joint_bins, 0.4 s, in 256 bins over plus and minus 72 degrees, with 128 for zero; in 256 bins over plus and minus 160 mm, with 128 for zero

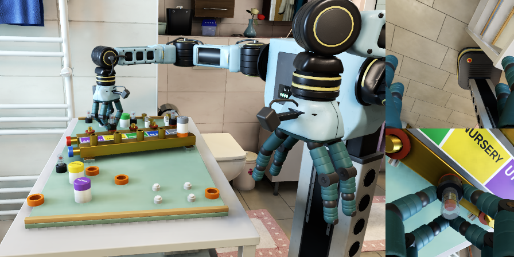R joints 87 73 -87 81 -91 89 157, 488 -477 84, 1 0 -100, 86 51 1, 19, tips 18 -17 129, 19 18 131, -19 4 126, -19 -5 126. L joints 122 61 -109 98 -74 96 -54, 472 309 208, 0 0 -100, 0 -100 0, 112, tips 19 66 131, 19 -66 131, -19 -66 131, -19 66 131. Torso joints 664. Base. Camera 839 589 432, -52 -80 -31, -84 53 4

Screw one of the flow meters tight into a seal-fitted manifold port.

128 128 128 128 128 128 130 26 127 105 140 128 164 154 128 151 146 128 105 145 128 128 128 128 128 128 128 255 128 128 128 128 128 128 128 128 128 128 128 128 128 128 128 128
